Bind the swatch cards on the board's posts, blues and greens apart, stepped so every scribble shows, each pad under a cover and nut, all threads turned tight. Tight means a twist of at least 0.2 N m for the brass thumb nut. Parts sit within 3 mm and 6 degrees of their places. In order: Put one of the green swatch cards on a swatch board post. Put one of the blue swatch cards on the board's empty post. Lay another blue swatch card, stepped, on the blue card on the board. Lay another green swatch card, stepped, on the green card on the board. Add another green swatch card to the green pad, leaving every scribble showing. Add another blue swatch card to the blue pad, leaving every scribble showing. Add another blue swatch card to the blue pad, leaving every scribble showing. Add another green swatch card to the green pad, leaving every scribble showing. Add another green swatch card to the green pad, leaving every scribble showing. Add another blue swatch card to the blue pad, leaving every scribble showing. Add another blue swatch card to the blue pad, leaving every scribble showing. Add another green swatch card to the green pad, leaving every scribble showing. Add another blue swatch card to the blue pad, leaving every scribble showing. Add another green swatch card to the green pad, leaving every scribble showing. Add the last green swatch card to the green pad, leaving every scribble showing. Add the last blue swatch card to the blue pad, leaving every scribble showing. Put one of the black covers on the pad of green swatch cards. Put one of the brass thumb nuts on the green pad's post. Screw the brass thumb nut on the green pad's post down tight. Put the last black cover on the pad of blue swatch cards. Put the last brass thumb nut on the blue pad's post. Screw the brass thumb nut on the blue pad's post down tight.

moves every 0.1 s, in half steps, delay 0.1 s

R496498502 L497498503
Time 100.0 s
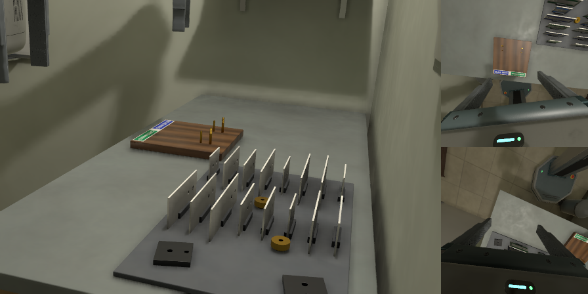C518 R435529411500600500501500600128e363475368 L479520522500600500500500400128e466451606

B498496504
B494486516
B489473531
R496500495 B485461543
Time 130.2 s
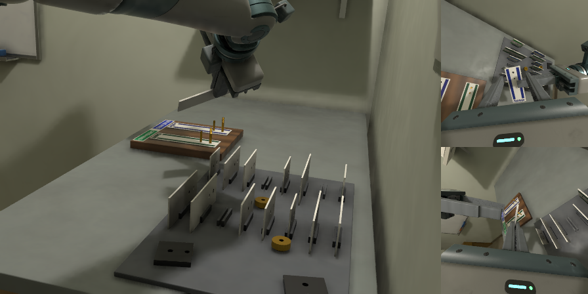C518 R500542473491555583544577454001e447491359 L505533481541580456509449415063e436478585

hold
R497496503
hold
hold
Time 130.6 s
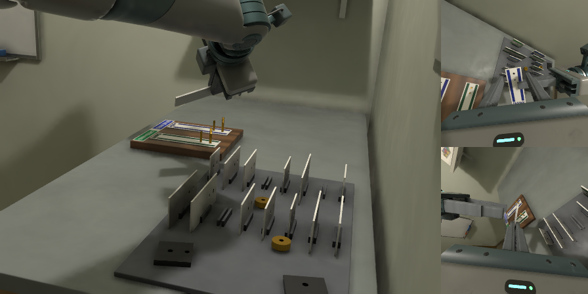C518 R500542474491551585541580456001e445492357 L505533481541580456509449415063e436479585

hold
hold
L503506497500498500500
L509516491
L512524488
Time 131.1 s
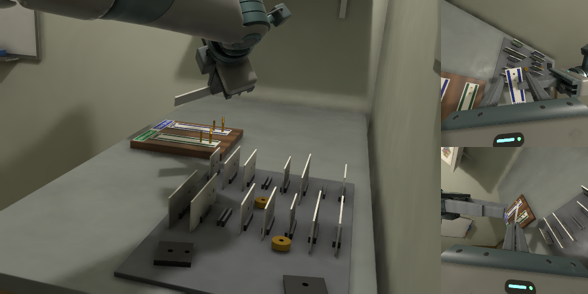C518 R499541473491552585541580456001e445492357 L505534480541580456509449415063e436479585

L514524487499498498500
L510522489
L509518491
L505512496
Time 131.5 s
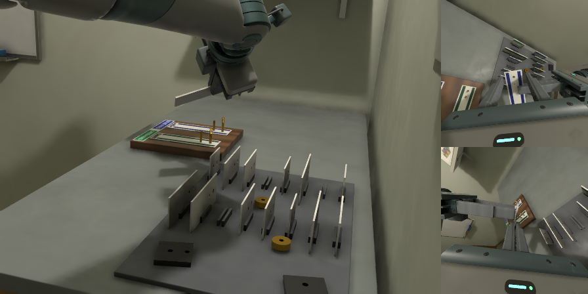C518 R499541473491552585541580456001e445492357 L508538478541580456509449415063e437482581

L499504498500500500482
hold
hold
hold
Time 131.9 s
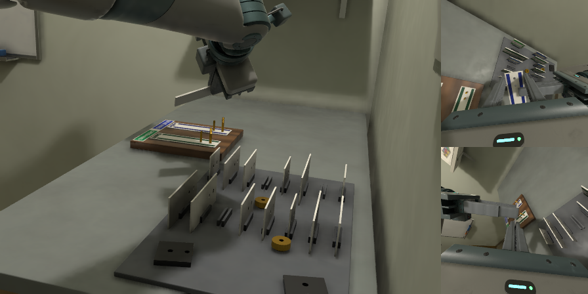C518 R499541473491552585541580456001e445492357 L509540477541580457510449415050e438483580

R496498502500500500521
L496498502498500501494
L496498502
L497498503500500500500
R497496499 L496500506
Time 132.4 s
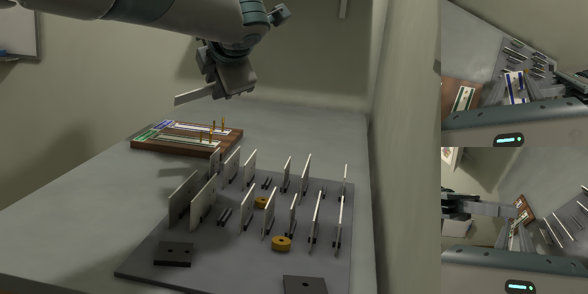C518 R499541473491551585541580456022e445492357 L509540477541580456510448415050e438483580

R499486483 L495508524508506503500
R504478465499500498500 L491520550515512509500
R518480452490492493500 L490536585524520514500
R532492455479482487500 L488548615532526518500
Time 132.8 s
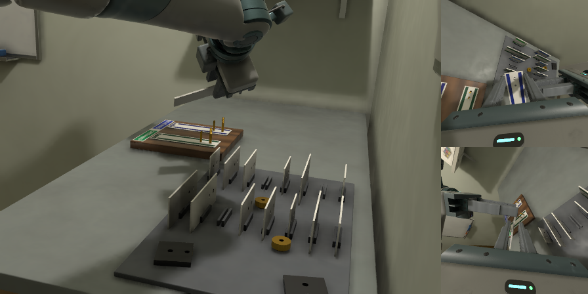C518 R500540471491552585541580456022e444492356 L508541481538582458508452413050e438483582

R549512467465472481500e553474551 L487558637538532522500
R562528481457468477500e574470572 L485560649542534525500
R567538488454464475500e583468588 L484562651544536524500
R569540487453462473500e578468592 L483560650544536524500
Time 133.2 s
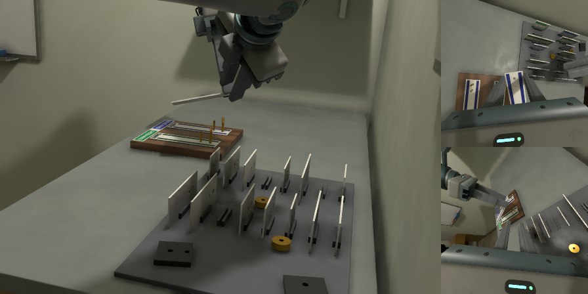C518 R508541464486566574555567450022e450488362 L507551503521594472496472404050e436483586

R569540487453462473500 L484558641541534523500
R570538486450464472500 L486556627538528520500
R570536486450464472500 L489552588528520514500
R573536487450462472500 L494546551
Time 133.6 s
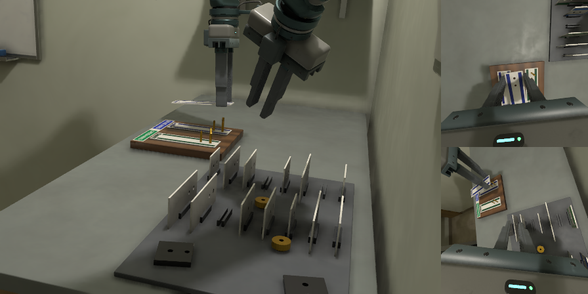C518 R521549461484586548575543450022e463483378 L505562528503600493478494403050e436485586

R575534486453462473500 L496532519508504503500
R573536487453464473500
R569542487456466474500
R559550489462470478500
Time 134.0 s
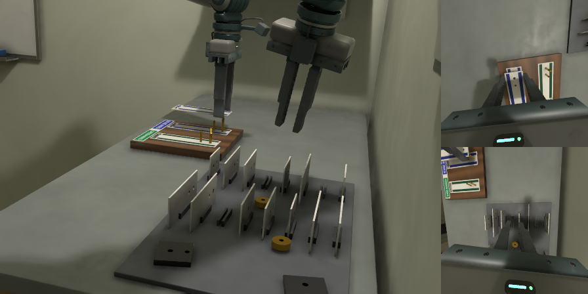C518 R534555459491598519590516461022e472479395 L504569534500600500474500403050e437488585

R539552494476480485500
R519548498487490490500
R504532498
hold
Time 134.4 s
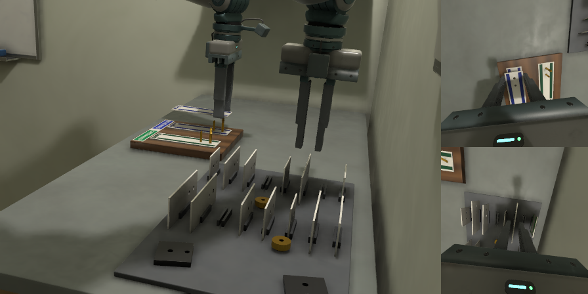C518 R543564457499600501596501472022e476481405 L504569534500600500474500403050e437488585

R496502502
hold
hold
R496510502e507504516 L499502503499502498500
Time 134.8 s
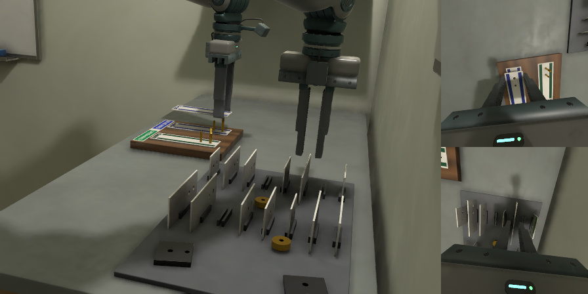C518 R543566457500600500596500472022e476481405 L504569534500600500474500403050e437488585

R495524502 L500508500
R495530502 L500510500
R495532502 L500512500
R496530502 L498516501
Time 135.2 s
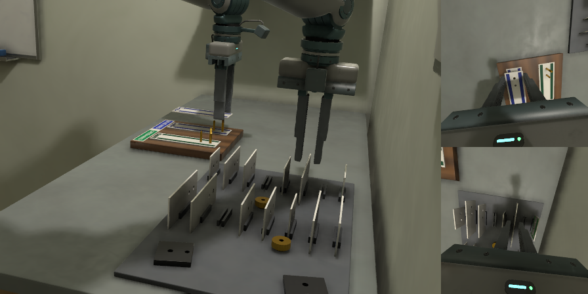C518 R543570457500600500596500472022e477482405 L505570534500600500473500404050e437489585

R496524502 L496522502
R499514503 L496524502
L496526502
R496500502 L496526502
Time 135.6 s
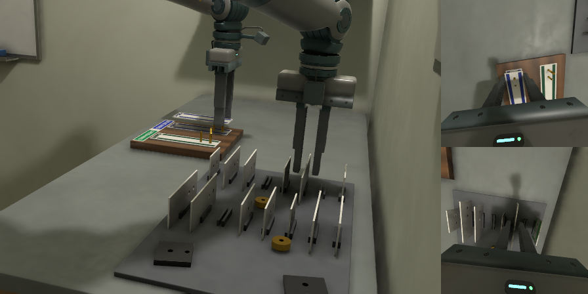C518 R543575457500600500596500472022e477485406 L505574534500600500473500404050e437491584

L496524502
L498516501
R496496500500500500478 L498506501499500498513
hold
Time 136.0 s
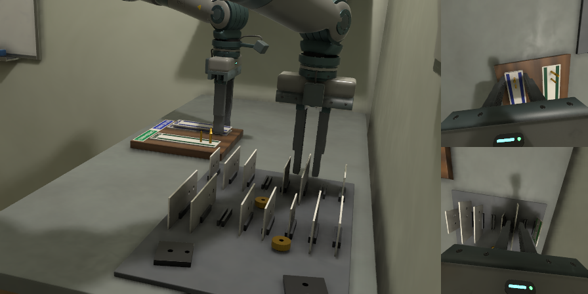C518 R543575457500600500596500472022e477485406 L505579534500600500473500404050e437494584

hold
hold
R496494502 L496494502
R496474502 L496474502
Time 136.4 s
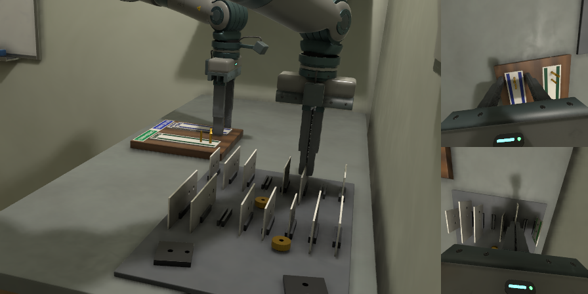C518 R543575457500600500596500472001e477485406 L505579534501600500473500404063e437494584

R496450502 L495448498
R489420505503504503500 L495420485495496498500
R475404509511508506500 L494404463489490494500
R455412516524518514500 L493402426477480488500
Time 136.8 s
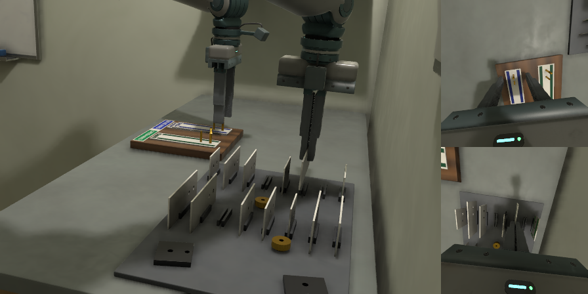C518 R542566458499600502596501471001e476482405 L505570533502600498474499403063e437490585

R435432522535528519500 L493404391468472482500
R424454525542534525500 L493406372460468478500
R421464529545536528500 L494406365457466477500e492474512
R420468531547538527500 L494406365455466476500
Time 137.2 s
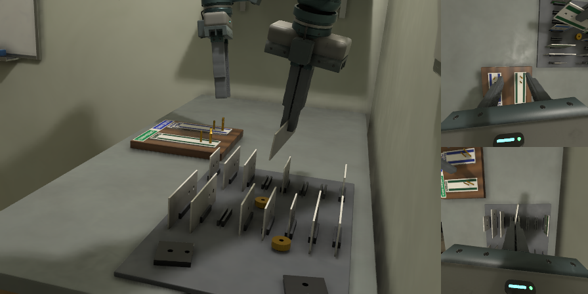C518 R531555461490597523589519458001e472479394 L504553514515597481490482402063e435483588

R418470532547538527500e457530418 L495404366456466476500
R419468529547538527500e449528415 L493410376459470477500
R422466531549538526500 L494422389463474481500
R423468530550538528500 L498450416472480486500
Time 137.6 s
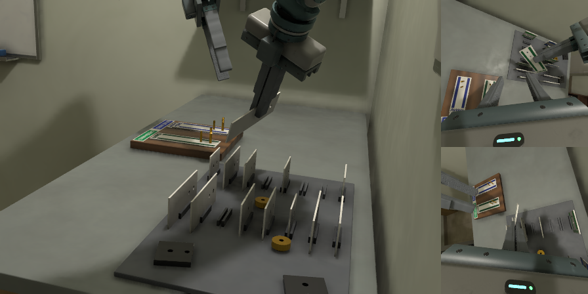C518 R518550467484584552572546448001e464483379 L504537491534586462504458409063e435477588

R425466529547538527500 L505480443482488493500
R431468526544536526500 L505498472491494495500
R438468523541532523500
R451476517532524518500
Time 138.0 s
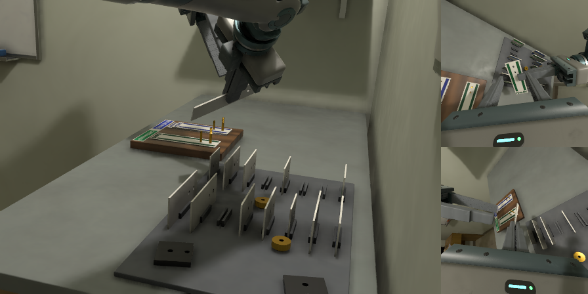C518 R505544471487563576552570450001e452489364 L505533481541580457509449414063e436477585

R464480514524518514500
R477490508514510507500
R489494505 L498498501
R495498502503500501500
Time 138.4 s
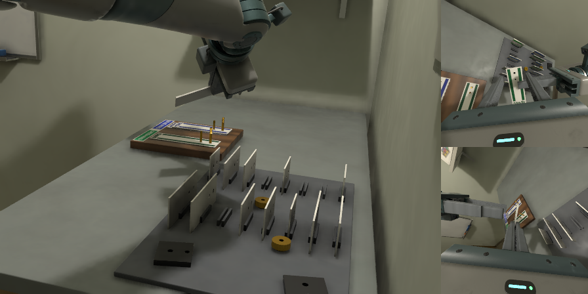C518 R499542473491552585541580456001e445492357 L505533481541580456509449414063e436478585

hold
hold
L503506497
L509516491
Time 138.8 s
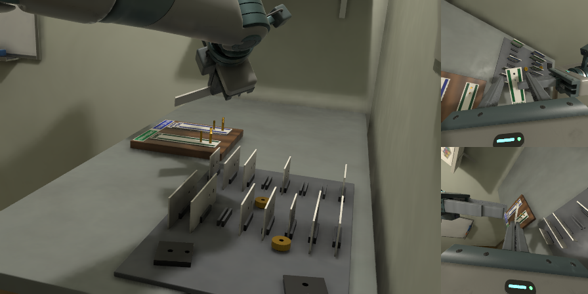C518 R499542473491551586541580456001e445493357 L505533480541580456509449414063e436478585

L512524488
L514524487
L510522487
L507518490
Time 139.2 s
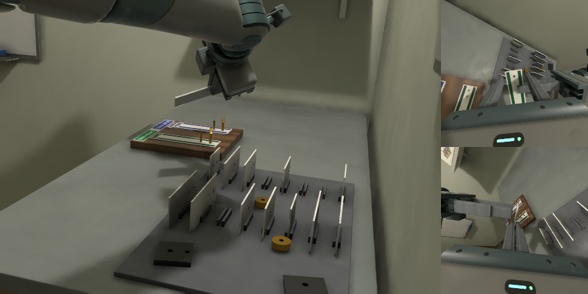C518 R499542473491551586541580456001e445493357 L508537478541580456509449414063e437480582

L502510495
L500504500500500500482
L498498501
hold
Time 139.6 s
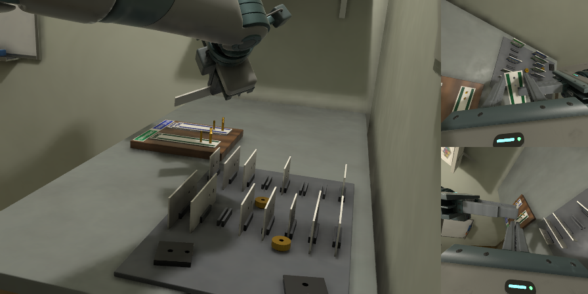C518 R499542473491551585541580456001e445493357 L509540477541580456509449414049e438482580

hold
R498498501500500500521
L498498501498500501494
hold
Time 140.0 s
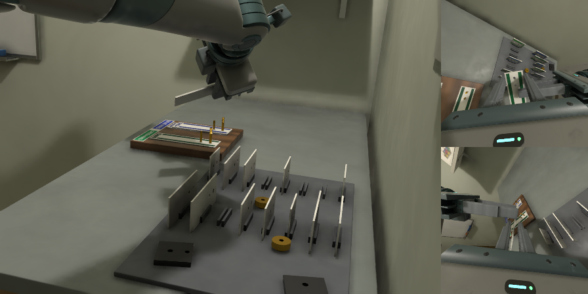C518 R500542473491551586541580456022e445493357 L509539477541580456509449414050e438482580

L496498502
R497494499 L495500504502502499500
R497486484 L490508513507506501500
R499478463497498499500 L486520528514512507500
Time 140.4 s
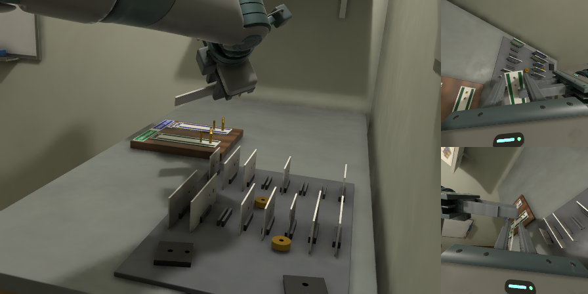C518 R500541473491551586541580456022e445493357 L509540477540580456508449414050e438482580

R496480441489492494500 L479534547524518514500
R491492430479484487500 L474548564532526518500
R481512428468474482500 L469558577540530522500
R478528431459466477500 L466562585544534524500
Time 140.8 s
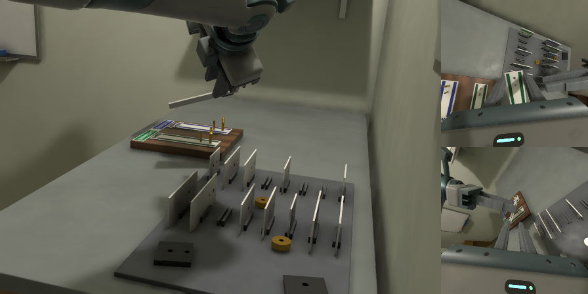C518 R499539463489558581547575453022e441491354 L506547486528589465501463407050e438482580

R475538434454462475500 L465562588544536524500
R478540435453462473500e515478513 L466560590544536524500
R477540434451462474500 L469560584541532523500
R479538433451462474500 L473558571538528520500
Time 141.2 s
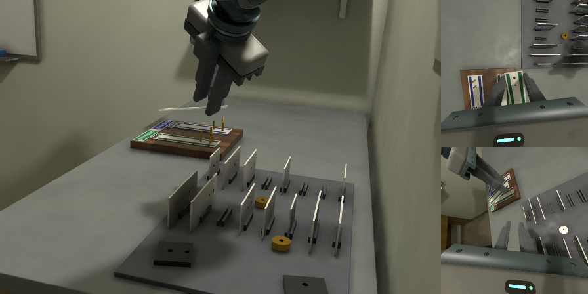C518 R495546451484579559568552449022e442488355 L500558501509599486484487402050e439483576

R478538431451462474500 L480554548525518513500
R481534432453464473500 L488546527514510507500
R481534432454464475500 L494528511
R483534433454464475500 L496512506
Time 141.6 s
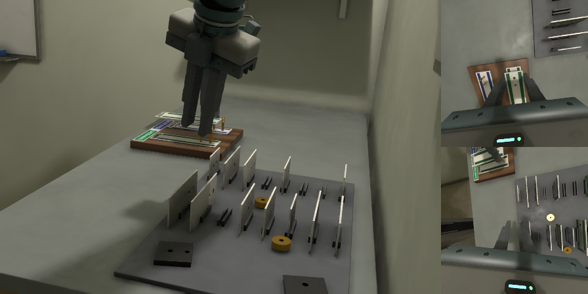C518 R492553438488595530586525455022e443486355 L497568509500600500474500404050e440485572

R486540438457466477500
R488548448462470480500
R489552465475480487500
R493548484486490493500e507506506
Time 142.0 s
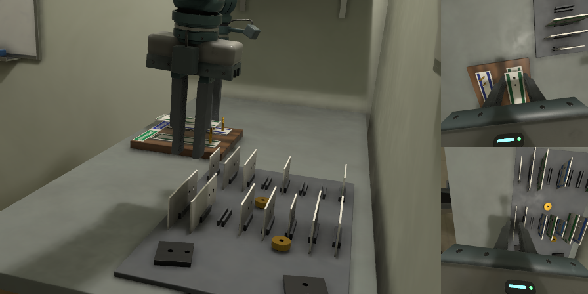C518 R490561428498600504595503470022e443486355 L497569509500600500474500404050e440486571

R496532495e507502506
hold
hold
hold
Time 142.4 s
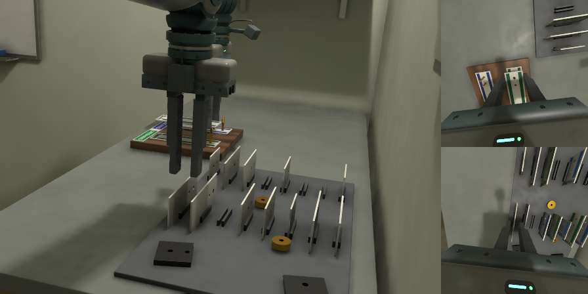C518 R490567426500600500596500472022e443487356 L497569509500600500474500404050e440487571

hold
R498510501 L499504498
R499522503500498500500 L501508497
R497532503 L499512498
R497532503 L498512501
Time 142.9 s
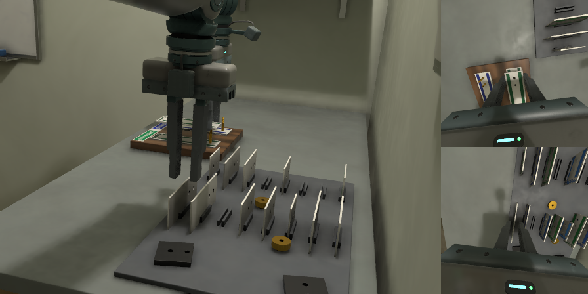C518 R490569426500600500596500473022e444487356 L498570509500600500474500404050e440487571

R496528502 L496516502
R496524502 L496520502
R496514502 L496524500
L496526500
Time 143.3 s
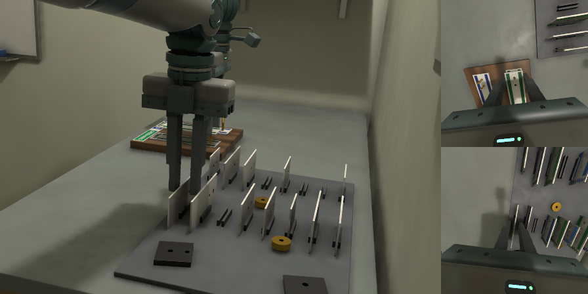C518 R490574427500600500596500473022e444489357 L498573509500600500474500404050e440489571

R498500501 L498528501
L498526501
L496518502
R498496501500500500478 L496506502500500500513
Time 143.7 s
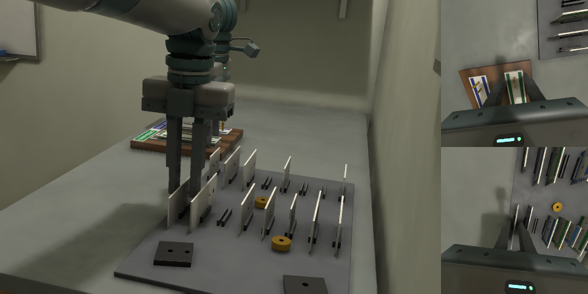C518 R490575427500600500596500473022e445489357 L498578509500600500474500404050e441492570

hold
hold
hold
R496494502 L498494501
R496476502 L498476501
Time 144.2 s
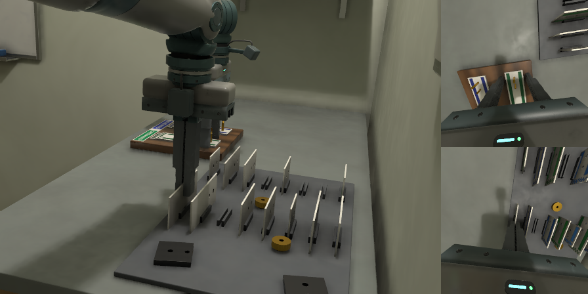C518 R490575427500600500596500473001e445489357 L498579509500600500474500404063e441493570

R497450503 L498454501
R498422510505504502500 L498428495497498497500
R499404522511510506500 L498412486491494495500
R502412545524520514500 L502402466479484487500
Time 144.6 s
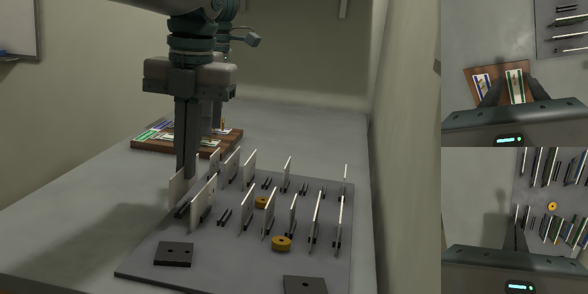C518 R490566427499600502596501472001e444487356 L498571508501600499474499403063e440489571

R507432565535528519500e508484508 L507400447468472482500
R509456579542534525500 L512400433459466477500e486468548
R511464585544536526500 L514402428455464476500e485472546
R511470585546538525500 L513400426454464475500
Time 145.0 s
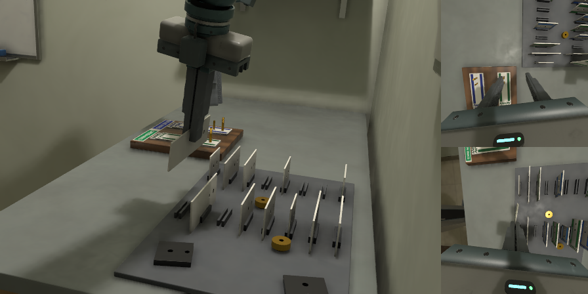C518 R491555439489597523589520458001e444485357 L500553499514597481489483402063e439482577

R513470584548538525500 L512402429455466476500
R512468582548538525500 L510408434457468477500
R514468581546538525500 L510422443463472481500
R517466582546538525500 L511452456474480485500
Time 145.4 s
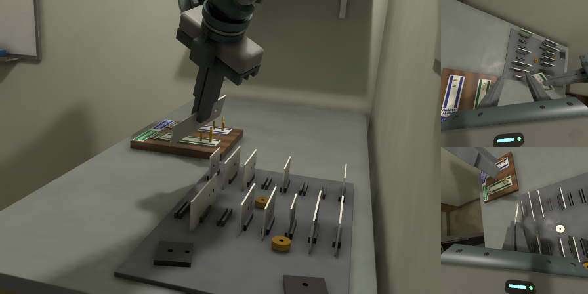C518 R494550453484583553572547449001e445487357 L503537486533586462505458409063e436477584

R517466582546538525500 L510480469483488490500
R518466575544536524500 L507498482
R517470567540532522500
R512476552531526517500
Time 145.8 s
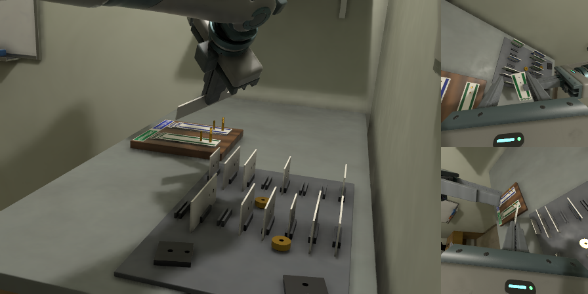C518 R498544467487563576551570451001e445491357 L505533481541580456509449415063e436477585

R506482539523518512500
R501488522514510507500
hold
hold
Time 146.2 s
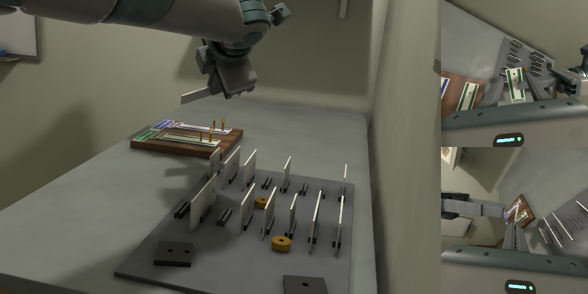C518 R499542473491552585541580456001e445493357 L505533481541580456509448415063e436477585

hold
L503508497
L509518491
L512524488
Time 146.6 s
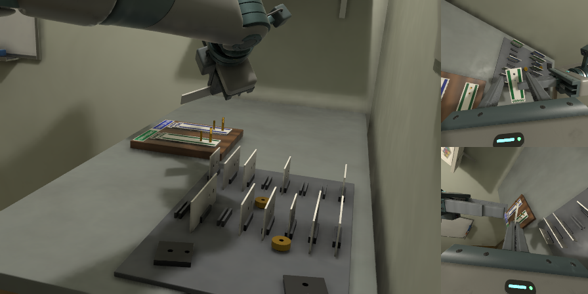C518 R499541473491551585541580456001e445494357 L505534480541580456509448415063e436478585

L512524488
L510522487
L506518489
L504510494
